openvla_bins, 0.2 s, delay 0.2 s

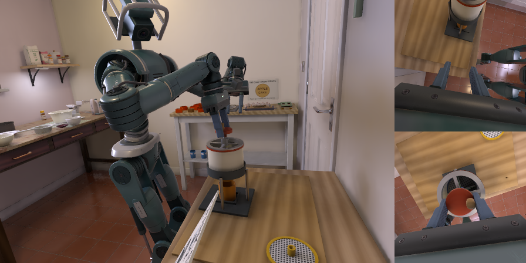R 83 -2 723, 25 95 18, -43 28 -86, 52. L 152 -87 941, -8 98 -20, -94 -1 34, 40. Base. Camera 454, -9 -96 -27

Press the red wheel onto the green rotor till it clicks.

128 133 130 128 128 128 98 128 128 128 128 128 128 93 128 128 128
